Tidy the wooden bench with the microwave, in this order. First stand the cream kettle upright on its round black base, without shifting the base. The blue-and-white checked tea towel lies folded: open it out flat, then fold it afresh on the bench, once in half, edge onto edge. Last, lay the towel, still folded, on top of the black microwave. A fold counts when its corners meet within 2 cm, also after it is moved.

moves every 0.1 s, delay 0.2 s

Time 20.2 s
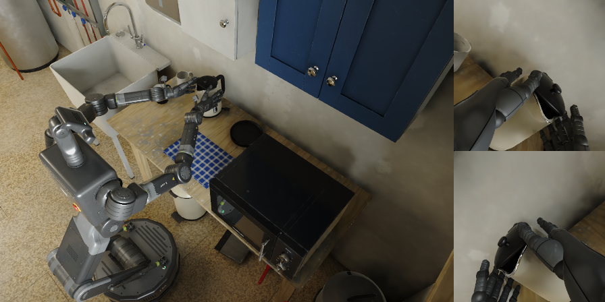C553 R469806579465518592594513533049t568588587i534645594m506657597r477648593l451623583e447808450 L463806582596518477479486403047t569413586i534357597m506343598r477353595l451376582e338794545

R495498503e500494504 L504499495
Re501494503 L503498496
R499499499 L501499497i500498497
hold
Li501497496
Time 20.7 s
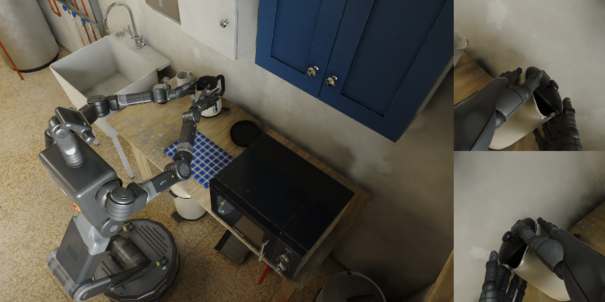C553 R466806581465518592594513533049t568587587i534645594m506657597r477648593l451623583e447805452 L466806580596518477480486403047t569413586i534357597m506343598r477353595l451376582e340795544

hold
Li501496494
Li500499498
hold
L499497498i500500499
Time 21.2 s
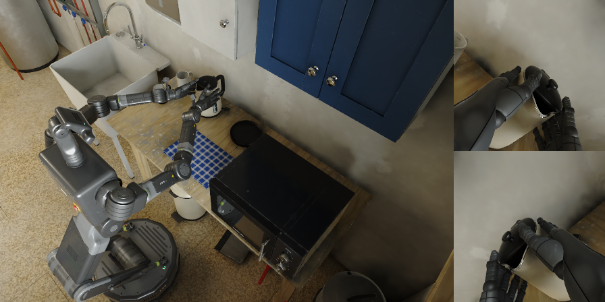C553 R466806581465518592594513533049t568587587i534645594m506657597r477648593l451623583e447805451 L466806580596518477480486403049t569413586i535354593m506343598r477353595l451376582e340795544

L499497497
L500497497
Li500497496
hold
Li501497495
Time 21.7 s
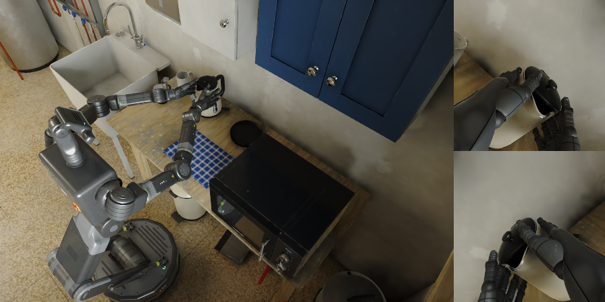C553 R466806581465518592594513533049t568587587i534645594m506657597r477648593l451623583e447805451 L466806580596518478480486403048t569413586i534356596m506343598r477353595l451376582e340795544

R500499499 Li500499499
R498499500 L502499497
R497498501e501495503 L503499496r500498497
R496498501i500501498l499502498e502493503 L503499495
R497498501500500500500e501494503 L503498495
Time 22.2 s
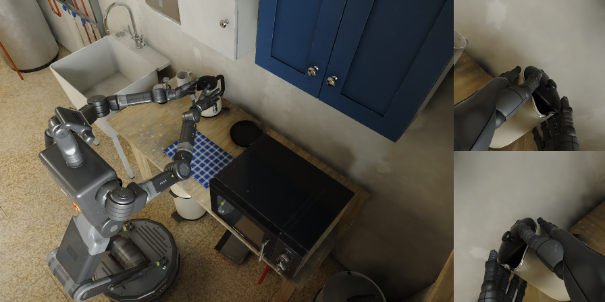C553 R466806581465518592594513533049t568587587i534645594m506657597r477648593l451623583e447805452 L466806580596518477480486403049t569413586i534354593m506343598r477353595l451376582e340795544

Li500501501
Ri501501498r500499501l500500501
hold
Lr500501500
R496498500i501501498r501499502l500500499 Li501501501
